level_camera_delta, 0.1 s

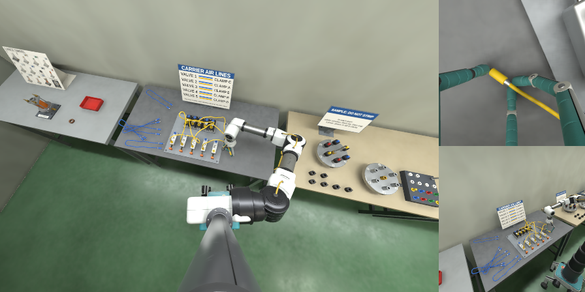R 76 1123 395, 2 100 -6, -34 6 94, 26, tips 0 -45 201, 6 3 200, -6 3 200. Base. Head -2 69. Camera 1137, 0 93 36, 100 0 0

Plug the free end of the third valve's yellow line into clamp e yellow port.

R500498500487500495501t500497498i499500500m501500500 B500500500
